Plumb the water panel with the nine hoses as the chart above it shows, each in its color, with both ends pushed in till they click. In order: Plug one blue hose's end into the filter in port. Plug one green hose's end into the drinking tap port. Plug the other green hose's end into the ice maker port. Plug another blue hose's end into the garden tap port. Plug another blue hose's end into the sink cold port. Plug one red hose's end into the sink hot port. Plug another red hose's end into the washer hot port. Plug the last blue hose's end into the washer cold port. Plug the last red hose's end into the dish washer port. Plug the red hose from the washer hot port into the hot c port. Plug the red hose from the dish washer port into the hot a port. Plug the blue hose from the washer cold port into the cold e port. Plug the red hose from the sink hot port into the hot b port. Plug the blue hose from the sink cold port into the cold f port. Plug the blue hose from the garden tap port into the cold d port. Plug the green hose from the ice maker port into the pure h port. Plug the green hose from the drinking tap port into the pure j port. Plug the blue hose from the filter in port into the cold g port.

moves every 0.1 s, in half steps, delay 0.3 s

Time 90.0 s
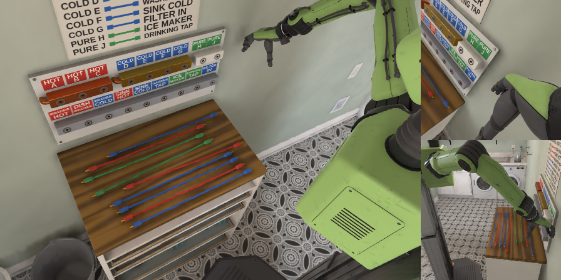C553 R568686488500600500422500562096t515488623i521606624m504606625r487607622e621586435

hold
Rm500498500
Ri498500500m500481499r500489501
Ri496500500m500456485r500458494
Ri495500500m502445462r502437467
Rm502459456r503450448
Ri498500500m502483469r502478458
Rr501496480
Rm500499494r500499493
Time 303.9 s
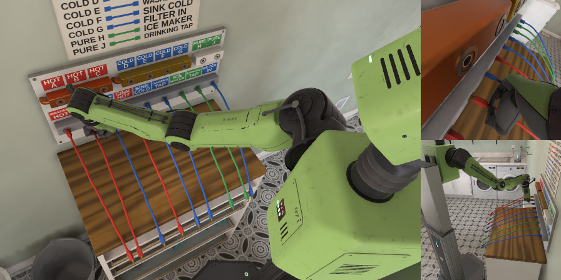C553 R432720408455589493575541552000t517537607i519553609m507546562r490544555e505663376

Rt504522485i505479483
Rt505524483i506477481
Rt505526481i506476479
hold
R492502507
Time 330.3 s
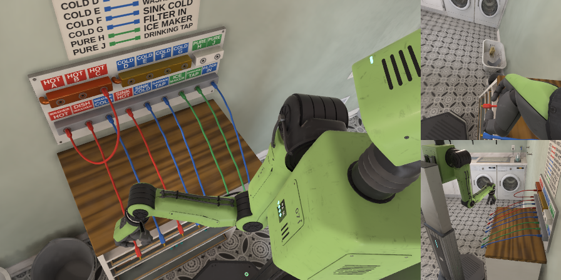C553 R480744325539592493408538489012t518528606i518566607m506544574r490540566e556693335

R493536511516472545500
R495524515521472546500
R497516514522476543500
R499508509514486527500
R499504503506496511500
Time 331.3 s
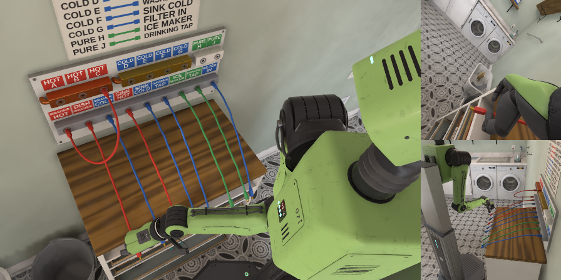C553 R477758329488597519409496460012t518528606i518566607m506544574r490540566e574693335

R492524513505500519500
R490524514505500519500
R488524515505500513500
R486524516
R489518510
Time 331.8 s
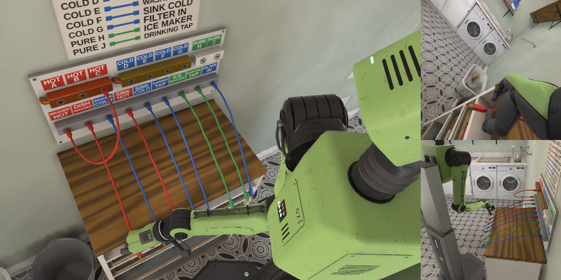C553 R475762332475594522410486460012t518528606i518566607m506544574r490540566e575693337

R494512506
hold
R501502502
Rt500504500i500496500
Rt500505500
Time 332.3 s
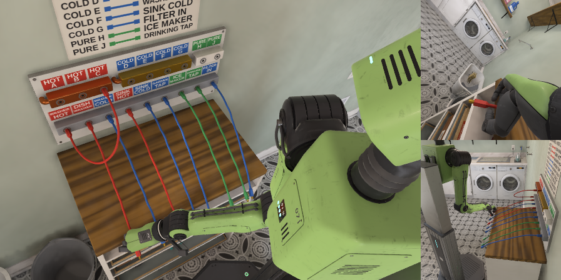C553 R472766334473593524410484460012t518528606i518566607m506544574r490540566e572694339

Ri501495500
Ri501495500
Rt500501500i501495500
Rt500502500i500495500
Rt500503500i500495500
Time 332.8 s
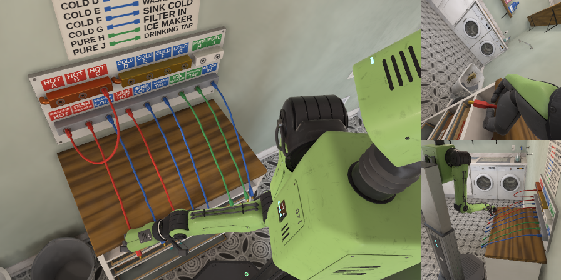C553 R472766334473593524410484459005t518533606i518561608m506544574r490540566e572694339

Rt500503500i500495500
Rt500503500i501495500
Rt500504500i501495500
Ri500499499
Rt500504497i501495497
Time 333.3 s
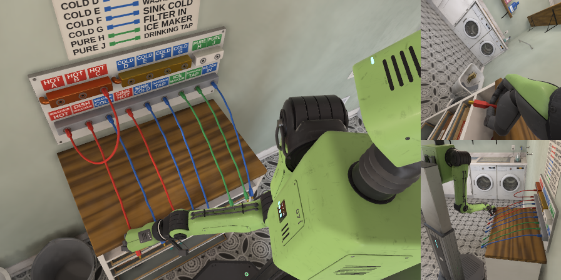C553 R472766334473593524410484459000t518535607i519555609m506544574r490540566e572694339

Rt502515491i503485490m500500498r500501498
Rt503523484i505477483m500500497r500500497
R500500500t503525482i505476481m500500497r500500497
R498492501497502497500t503521486i505479485m500500497r500500497
R498484501494504496500t502517489i504483488m500500497r500500497
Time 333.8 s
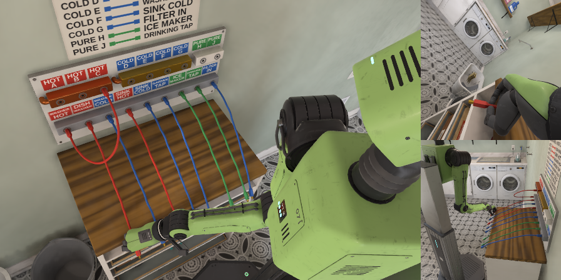C553 R473766334473593524410484459000t518536607i519554608m506544572r490541564e572694339

R497474499494506494500t501513493i503487492m500500497r500500497
R498466501491508493500m500500497r500501497
R499458503490510491500t501513493m500500497r500501497
R499458503490510491500m500500497r500501497
R498474501m500500497
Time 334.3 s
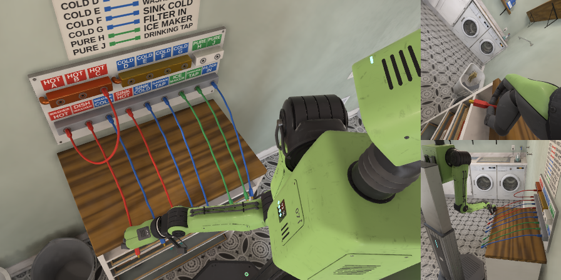C553 R472762334478595520408486464000t518536607i519553608m506544568r490541559e573694339

Rm500500497r500501498
Rm500501498
Rr500501499
R498494501497502499500
R488468507487516492500
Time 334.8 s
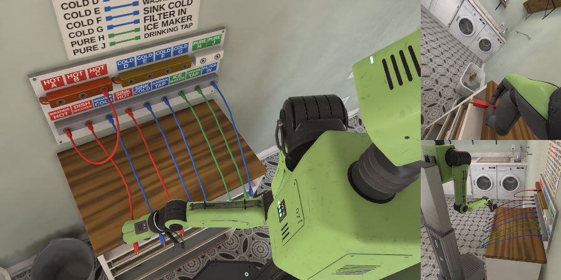C553 R472756334483597517406489469000t518536607i519553608m507544563r490542556e573693340

R477438513474530488500
R472420516467540486500t501514492i503486491
R476414515465546485500t501513493i503487492
R476410517466548487500t501514492i503486491
R476412517466550489500i503487491
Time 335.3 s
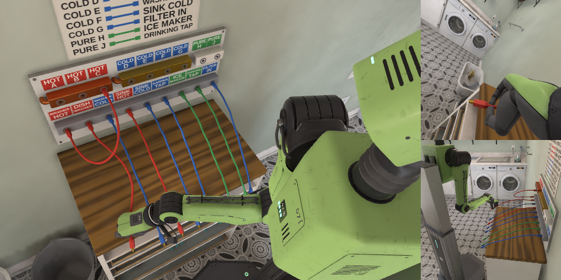C553 R469745336492600504401492489000t518536607i519553608m507545563r490543555e569694342

R474414518467552491500t501516491i503485490
R471414519468552493500t502518489i504483488
R467418520471552496500t502520487i504481486
R465424521471552498500t503522485i505479484
R463426522472552499500t503525483i505477482
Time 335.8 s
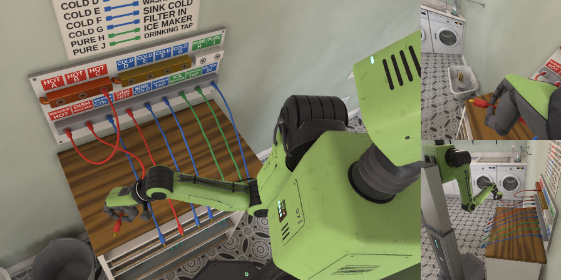C553 R462721340496597475407505536000t518536607i519553608m507545563r490543555e558694348

R464428524470554500500t504526481i506477480
R461432527471554502500
R460436529472554504500
R460438529474552503500i506477481
R459442534474552503500t504525482
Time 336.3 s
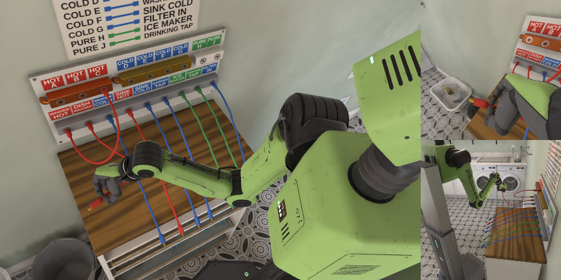C553 R452701345478587455434520572000t518536607i519553608m507545563r490543555e544692354

R459450538474554503500
R458456543475556501500
R459462545475556501500
R460468548477556500500
R461476552478556497500
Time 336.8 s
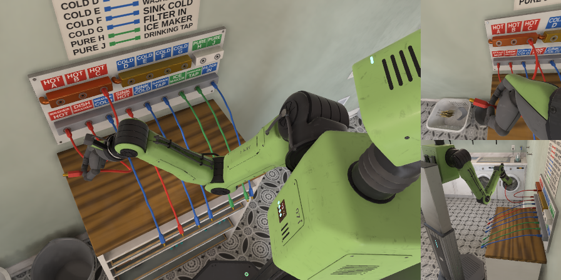C553 R440687354452574453475540588000t517536607i519553608m507545563r490543555e529686359

R461484557480556497500
R463490558481558494500
R468498558482558492500
R471506561483558487500
R475512560484556485500
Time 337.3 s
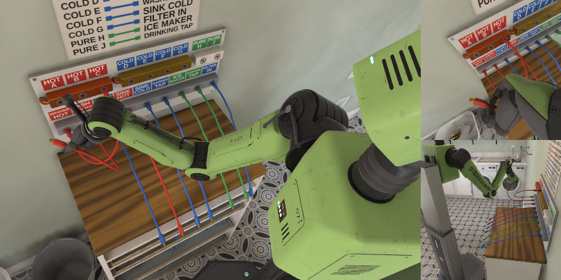C553 R429681369433567469521558579000t517537606i519553608m507545563r490543555e516677364

R481518560486556484500
R486526562489554481500
R488524562491544482500
R489518559495534487500
R490514548499520492500
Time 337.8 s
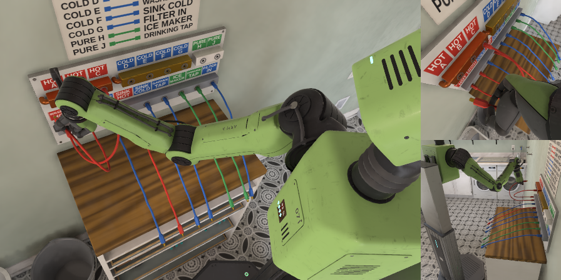C553 R422685386433574494563561548000t517537606i519553608m507545563r490543555e504665369

R493510534501510496500
R496504518
R500500506
hold
hold
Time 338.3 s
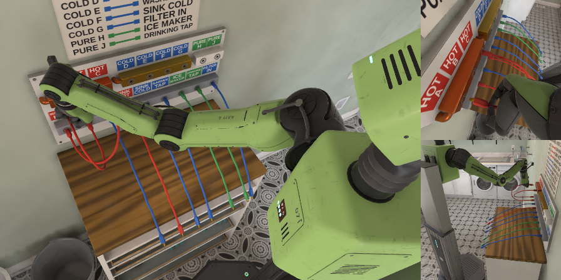C553 R420689397439579504575557534000t517537606i519553608m507545563r490543555e498657372

hold
R496496499500500500500
R493494498
R493494498
R494498502500500500500
R496500506
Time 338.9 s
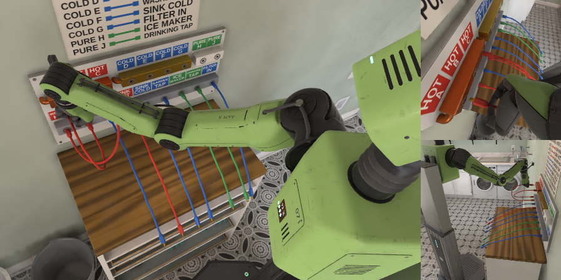C553 R420688397438579503575557534000t517537606i519553608m507545563r490543555e498657372

R498500505
R498500505
R496498508
R495498508
R493500509
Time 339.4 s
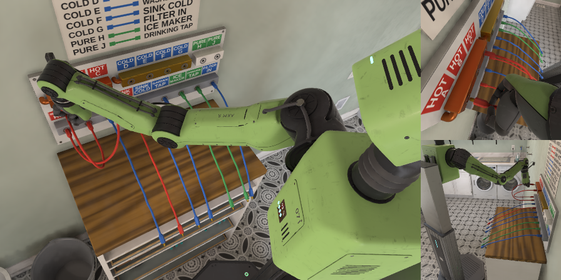C553 R418688398438579503575557534000t517537606i519553608m507545563r490543555e497655372

R493500509
R493500511
hold
R495502508
hold
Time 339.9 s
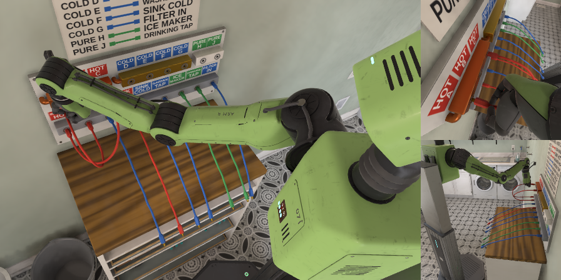C553 R417688400438579503575557534000t517537606i519553608m507545563r490543555e496653373

hold
R499502509
R500504511
R495504517
R490504520
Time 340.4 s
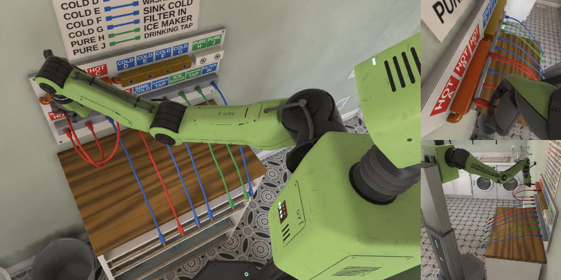C553 R417688400438579503575557534000t517537606i519553608m507545563r490543555e496653373

R485504523
R482506526
R482508528i506476481
R483508530
R487502524
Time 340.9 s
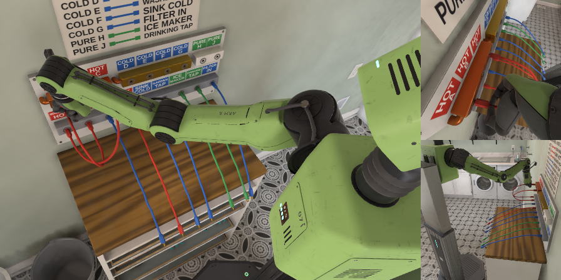C553 R417688402439579503575557534000t517537606i519553608m507545563r490543555e495651374

R489496523
R489496523
hold
hold
R496500508i506476480
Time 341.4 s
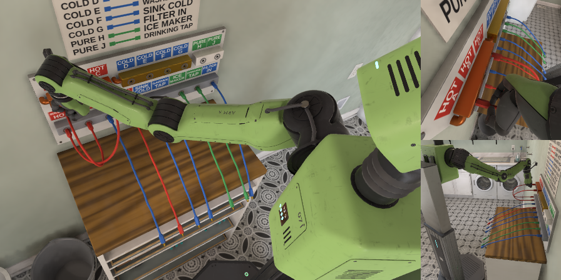C553 R416689402439579503575557534000t517537606i519553608m507545563r490543555e495651374

R502502493i506476481
R502502493t503518488i504483487m500500502r500499503
R501502496t501505496i501498496m500499504r500499505
Rt501495501i499509499m500499509r500496507
R499500496t501493501i499511499m500499505r500498507
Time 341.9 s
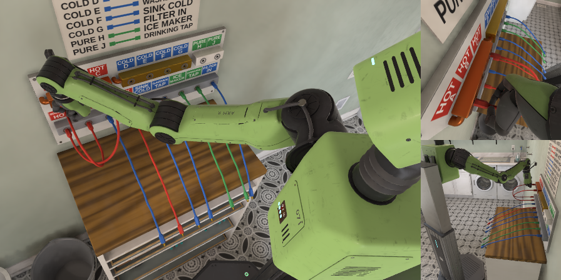C553 R417689402438578504575557534000t517537606i519553608m507545563r490543556e496653373

Rt500492502i498511500m500500503r500499506
Rt500496500i499505501m500500502
Rt500499499i500500501m500500504
R501498497t500501499
R508490497i500499500
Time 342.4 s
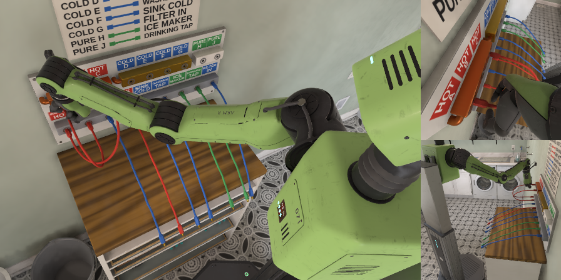C553 R417689402438579503575557534011t518529607i517566608m507544571r490540566e496653373

R515482499502500499500
R522472501504500499500
R528468501
R528466501506500504500
R525468499508498510500
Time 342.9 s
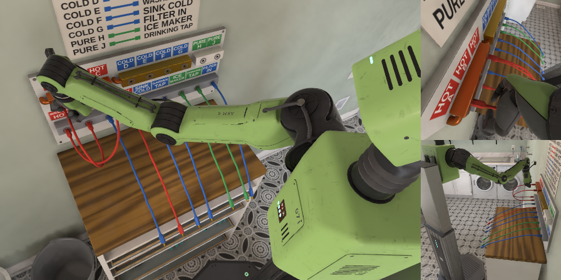C553 R419685401439579504575556535009t518530606i517564608m507544574r490540566e497655374

R516480498507498508500
hold
hold
hold
B499500500
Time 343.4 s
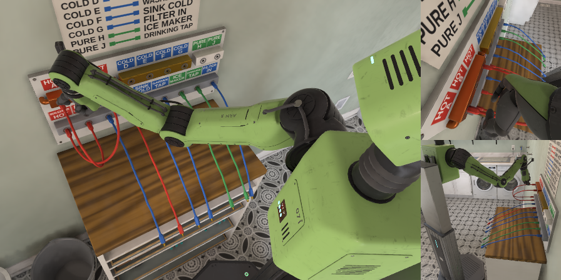C553 R424679401435575508572558538009t518530606i517564608m507544574r490540566e502659376

B491500497
B477500491
B462501485
B451501481
B445501481
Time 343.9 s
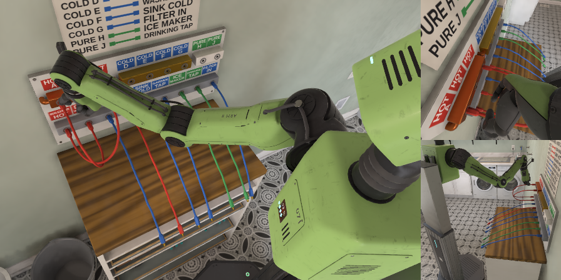C553 R428680403436576508573558537009t518530606i517564608m507544574r490540566e506659377

B447501482
B455501483
B467500488
B483500495
hold
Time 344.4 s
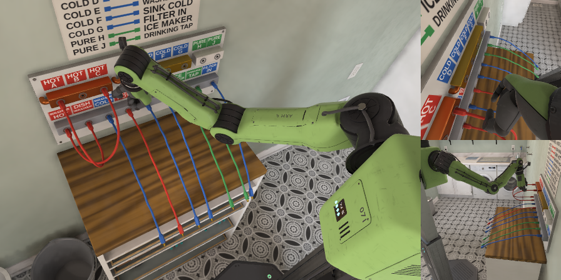C553 R464678413435575513575558532009t518530606i517564608m507544574r490540566e538659382

hold
hold
hold
hold
hold
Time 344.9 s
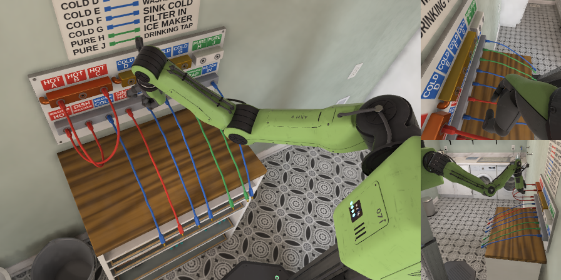C553 R468679414436576513575558532009t518530606i517564608m507544574r490540566e543659382

hold
hold
R499504473506478504500t500498500i500501500
R503508448512456509500
R506524440511444502500
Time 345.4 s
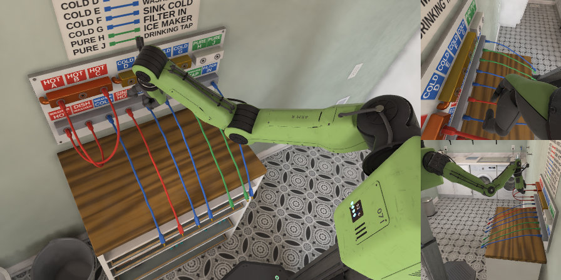C553 R468679414436576513575558531009t518530606i517564608m507544574r490540566e543659382

R504540446511440494500
R501554451510436488500
R499558451509436484500
R504558452509436484500
R510556450510436486500
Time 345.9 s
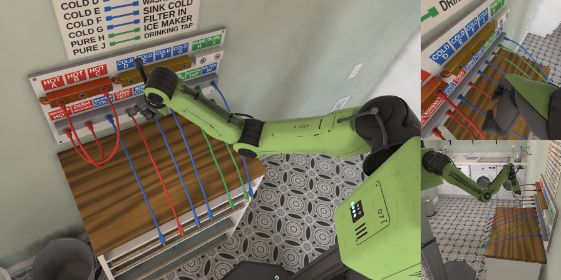C553 R469687399437577488550552569012t518528606i517565608m507544574r490540566e552670377

R513554448510436488500
R511554449510436488500
R511556449511436490500
R513554448511438490500
R516552445512436491500
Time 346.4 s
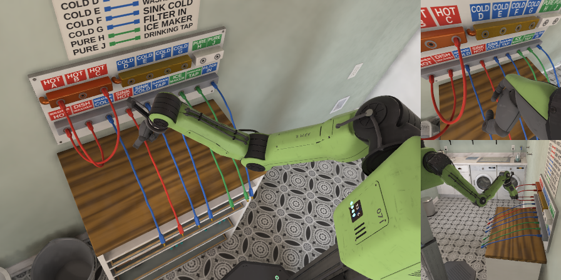C553 R473702385463586465508540591012t518528606i517565608m507544574r490540566e558678371

R519552446512436493500
R521554446512436493500
R521552446513436495500
R521552446512436498500
R523552445512436498500
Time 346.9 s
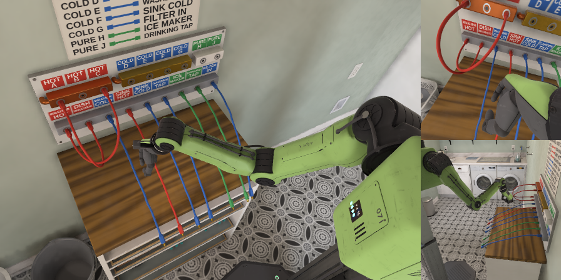C553 R478717372493592461457532584012t518528606i517565608m507544574r490540566e565684364

R525550444515436499500
R526550442515436501500
R526550442513436502500
R528550441516438503500
R528550441515438505500
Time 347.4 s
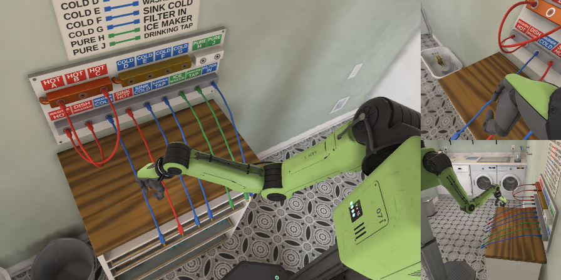C553 R485731358513596476416524549012t518528606i517565608m507544574r490540566e573689354

R530550440517438505500
R528548443518440508500
R526548448519442512500
R517548460522444520500
R511548473526448525500
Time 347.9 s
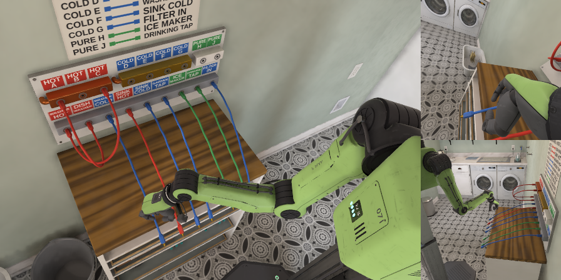C553 R493745344516599500401516498012t518528606i517565608m507544574r490540566e582692343

R505546492530456532500
R499538504531464533500
R499522504521478522500
R501508502508492510500
R498500501
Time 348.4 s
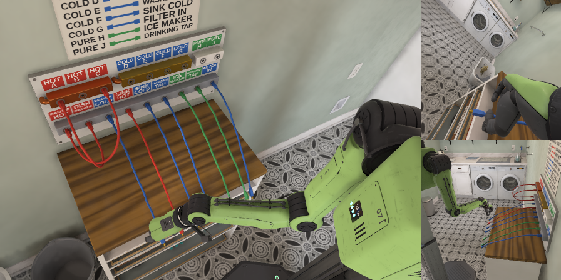C553 R494757339488595527410500457012t518528606i517565608m507544574r490540566e592693338

hold
R498502501i500501499
R498510507499504503500
R496518512498506507500i500501500
R493524515497508510500
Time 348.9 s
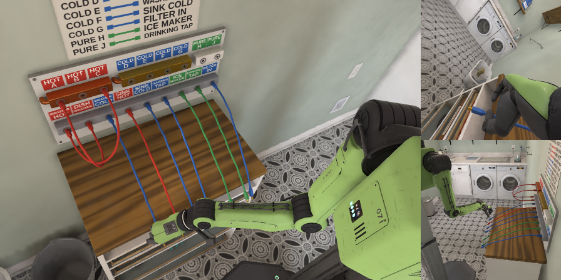C553 R494758340482594530411498454012t518528606i518566608m507544574r490540566e593693337

R491524516497508510500
R491526516500504506500
R489524517501502504500
R490518514
R495512508
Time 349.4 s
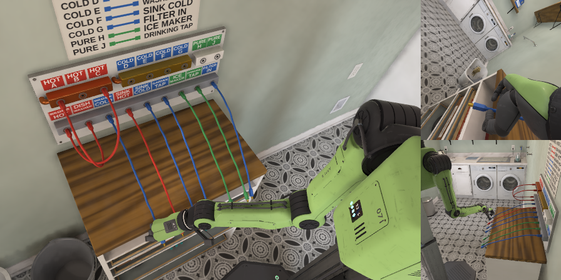C553 R492764344478593530409491460012t518528606i518567608m507544574r490540566e591693340

R499506503500500500500
hold
Rt500504500i500496500
Rt500505500i500495500
Ri501495500
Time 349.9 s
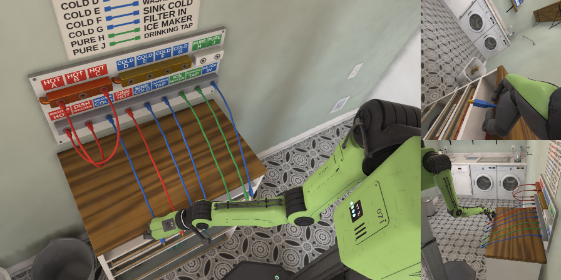C553 R491766346477592531409491460012t518528606i518567608m507544573r490540566e589693342

R500502500i501495500
Ri501495500
Rt500501500i500495500
Rt500502500i500495500
Rt500503500i500495500
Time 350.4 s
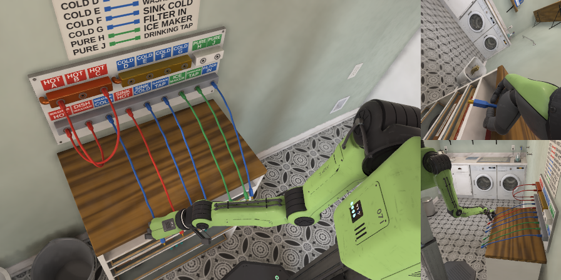C553 R491766346477592531409491460003t518533606i519559608m507544573r490540566e589693342

Rt500504500i501495500
Ri501494499
Rt500504499i500499499
Rt501504497i501494496
Rt502514491i503485490m500500498r500501498
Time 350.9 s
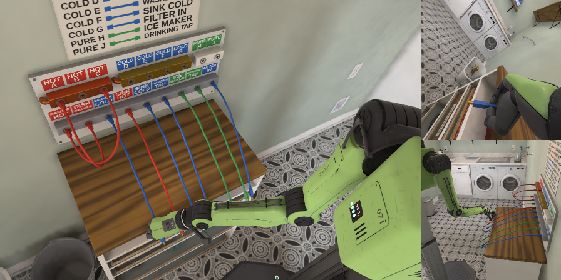C553 R491766346477592531409491460000t517535607i519554609m507544574r490540566e589693342

Rt503522485i505478483m500500497r500500497
R500500500499500498500t504525483i506477481m500500497r500500497
R500494500497502497500m500500497r500500497
R498484501496504495500t503524483m500500497r500500497
R498472501493506492500m500500497r500500497
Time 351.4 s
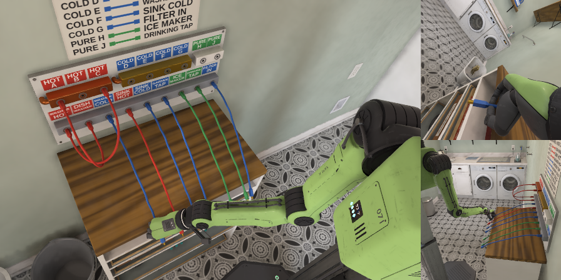C553 R491766346478593531409492460000t518536606i519553608m507544571r490540563e589693342

R498464501492506490500m500500497r500500497
R498460501491508488500m500500497
R499460503491508488500m500500497r500501497
R499474503m500500497
Ri506477481m500501498r500501498
